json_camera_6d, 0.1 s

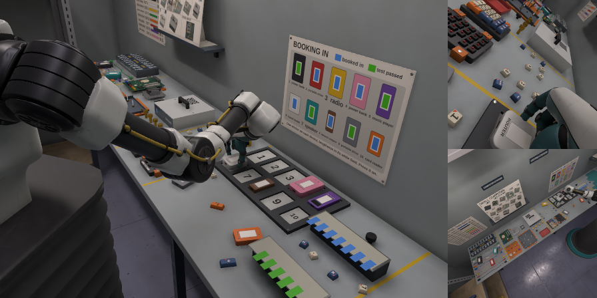R 37 31 1169, -4 83 56, -51 -50 70, 31, tips 18 16 124, 17 80 125, 6 45 62, -10 43 56, -22 41 51. Base. Camera 634, 1 -87 -49
{"arm": {"position": [0.037, 0.031, 1.169], "rotation": [-0.857, 0.256, -0.447, -0.513, -0.496, 0.700], "gripper": 0.031, "thumb": [0.018, 0.016, 0.124], "index": [0.017, 0.080, 0.125], "middle": [0.006, 0.045, 0.062], "ring": [-0.010, 0.043, 0.056], "little": [-0.022, 0.041, 0.051]}, "base": [0.000, 0.000, 0.000]}

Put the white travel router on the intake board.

{"arm": {"position": [0.035, 0.034, 1.174], "rotation": [-0.857, 0.250, -0.451, -0.516, -0.430, 0.741], "gripper": 0.016, "thumb": [0.020, 0.059, 0.109], "index": [0.021, 0.034, 0.108], "middle": [0.006, 0.045, 0.062], "ring": [-0.011, 0.043, 0.056], "little": [-0.021, 0.041, 0.051]}, "base": [0.000, 0.000, 0.000]}
